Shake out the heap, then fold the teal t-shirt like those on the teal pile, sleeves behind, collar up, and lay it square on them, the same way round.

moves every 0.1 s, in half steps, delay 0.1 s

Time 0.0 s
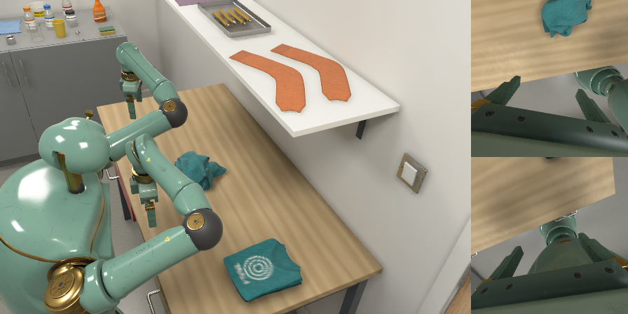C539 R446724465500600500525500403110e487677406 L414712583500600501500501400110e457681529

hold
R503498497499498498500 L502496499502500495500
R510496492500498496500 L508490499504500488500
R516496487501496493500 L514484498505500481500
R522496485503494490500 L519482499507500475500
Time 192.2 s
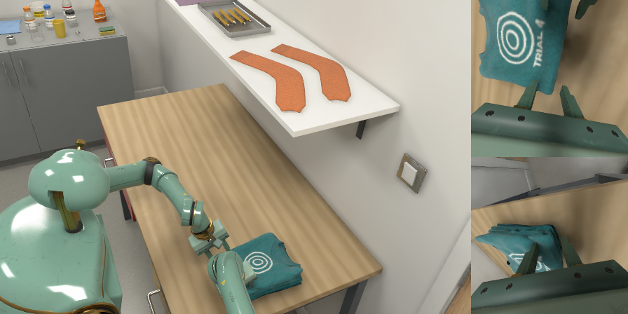C539 R516772433525591533416537461044e514715343 L498773462540592501416537460044e435733520

R489500494495498509500 L489500494497500510500
R491500495495498509500 L489500494497500508500
R495500498498500505500 L494500496498500505500
hold
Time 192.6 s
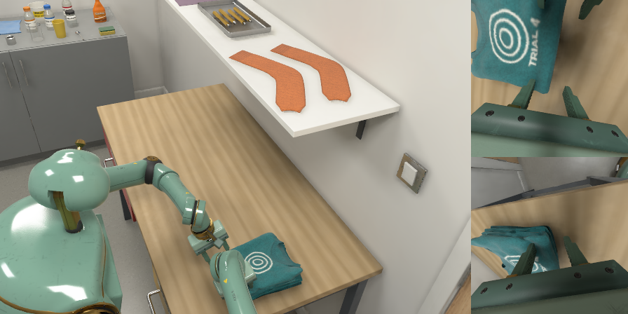C539 R514772432519593530414531459055e514715344 L497773461535594499414531459055e436732520

hold
R499496498 L498496501
R498484496499502503500 L496482502498502501500
R497468493 L497466503497502503500
R495452489498504505500 L495450504496504506500
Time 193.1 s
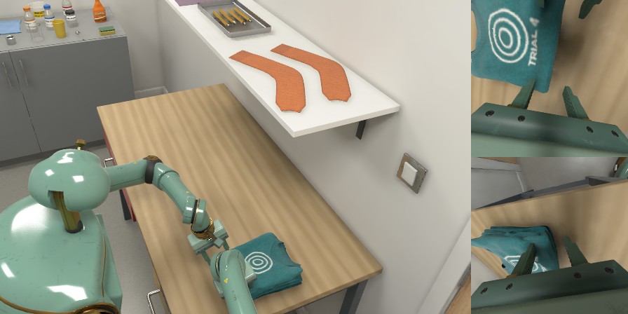C539 R514771432519594530414530460055e514715343 L496772461534594499414531460055e436731520

R497442482496504506511 L494440507497504508511
R499432472496502506500 L497428519
R504428462499500503517 L502420532501500502511
R504428457 L503422533
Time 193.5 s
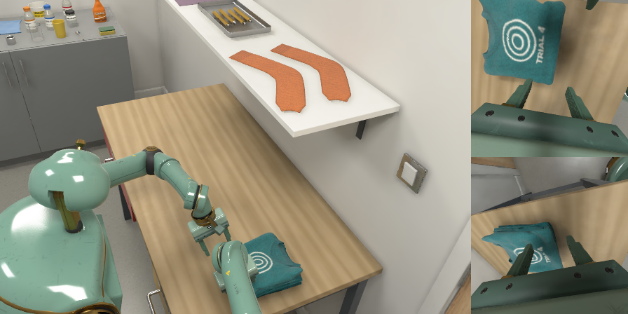C539 R513760428516595528412526461066e514708340 L496759463530595496412526461066e437722522

R505432459500500500511 L505426533500500500511
R505438464 L506432530
R504444466498500501511 L505438528500500500511
R503450471 L503444524
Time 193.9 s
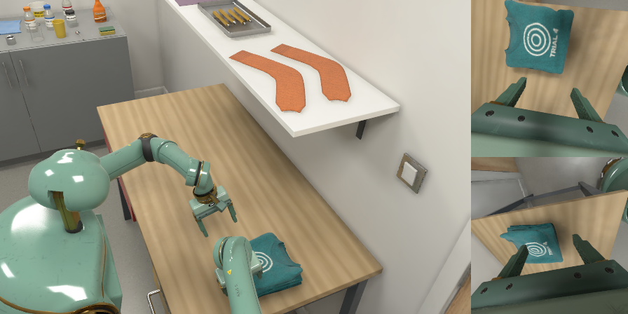C539 R514745420516595528412526461088e512700332 L497744470530595496412526461088e435711526

R502454473498500501511 L503448523500500500511
R501460476 L501456519
R502466480 L502464516
R502480488 L501478508
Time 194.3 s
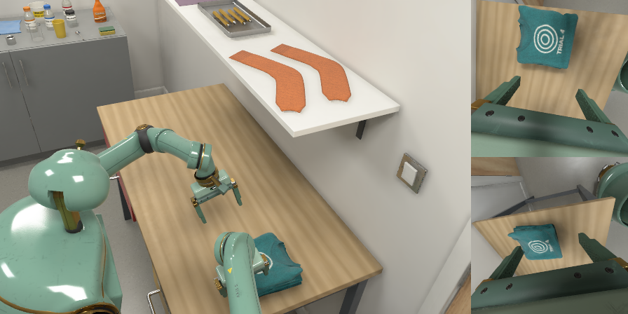C539 R515736414515595528412526461110e509696327 L498733475530595496412526461110e434704527

hold
hold
hold
hold
hold
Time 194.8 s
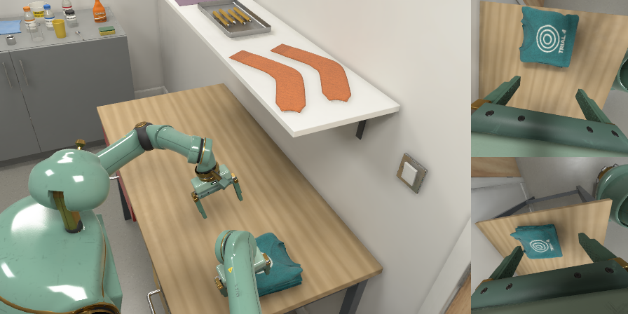C539 R515733413515595528412526461110e509694326 L498731476530595496412526461110e434702527

R500500494505500502500
R501502487513498505500
R502504480519496510500
R503506475520494511500
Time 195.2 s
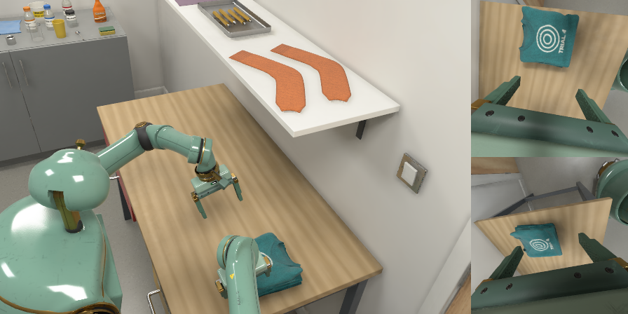C539 R515734411513593533411526462110e508696323 L498731476530595496412526461110e434702527

R503506475521494513500
R505506474523494514500
R504506472525494514500
R504506472525492514500
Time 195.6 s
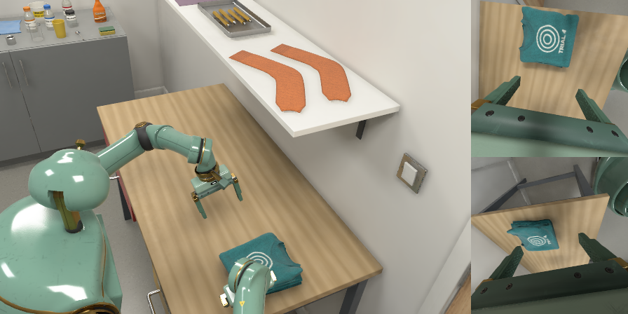C539 R517735406502588548411523462110e502703311 L498731476530595496412526461110e434702527

R504504472522492512500
R503504475521494513500
R502504480518496512500
R502504484515496509500
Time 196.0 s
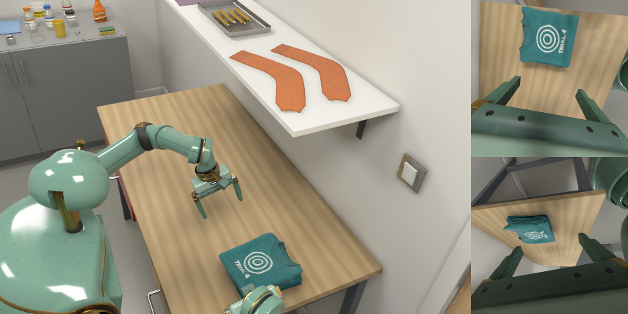C539 R517736400492579561411522461110e495707301 L498731476530595496412526461110e434702527

R501500491509498505500
hold
hold
R500500500
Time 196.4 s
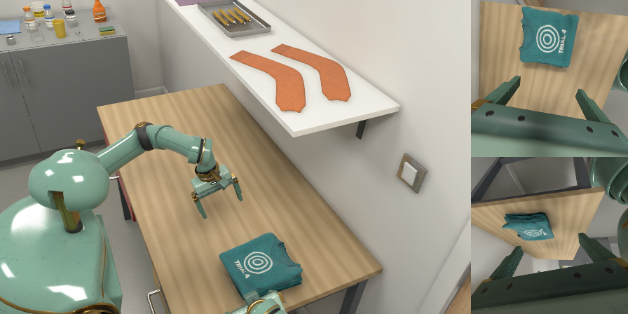C539 R518737398489575565410521461110e492708298 L498731476530595496412526461110e434702527

hold
hold
hold
hold
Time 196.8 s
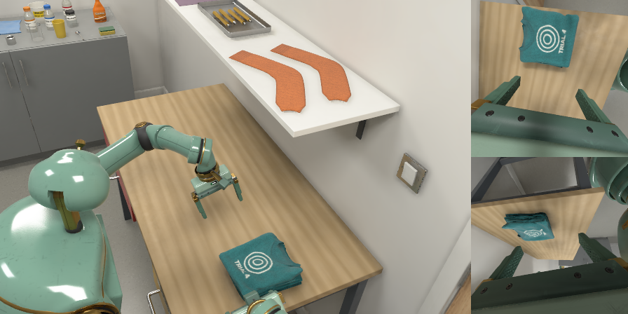C539 R518737398489575565410521461110e492709298 L498731476530595496412526461110e434702527

hold
hold
hold
hold
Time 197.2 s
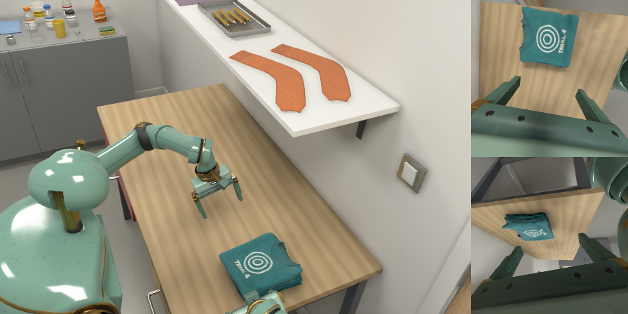C539 R518737398489575565410521461110e492709298 L498731476530595496412526461110e434702527

done
